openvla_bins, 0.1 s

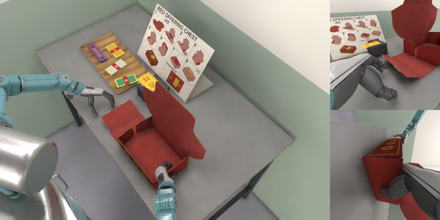R 34 257 1200, 53 1 85, -60 -70 38, 4, tips 12 39 123, 19 57 125, 4 59 124. L -288 -4 1384, 35 84 41, -87 45 -18, 70, tips 15 -4 124, 21 -89 126, 4 -89 125. Base. Camera 1173, -1 -56 -83

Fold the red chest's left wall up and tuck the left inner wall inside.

128 128 128 128 128 128 0 128 128 128 128 128 128 128 128 128 128 128 128 128 128 128 186 128 128 128 128 128 128 128 128 128 128 128 128
